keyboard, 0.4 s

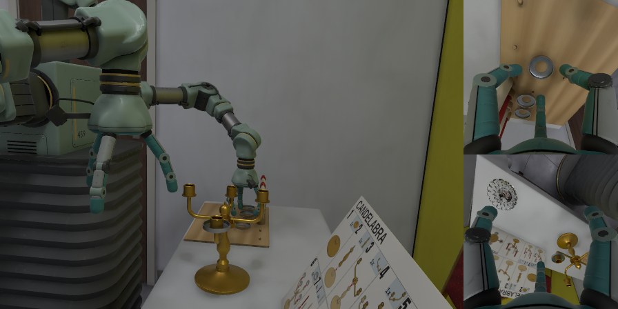R -170 155 536, 0 100 0, 10 0 99, 142, tips 0 -82 147, 71 41 147, -71 41 147. L 57 392 1148, 0 100 0, -75 0 -66, 69, tips 0 43 146, 37 -21 147, -37 -21 146. Base. Camera 464, 1 17 99, 100 -4 0

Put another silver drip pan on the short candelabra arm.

L> a1 f35
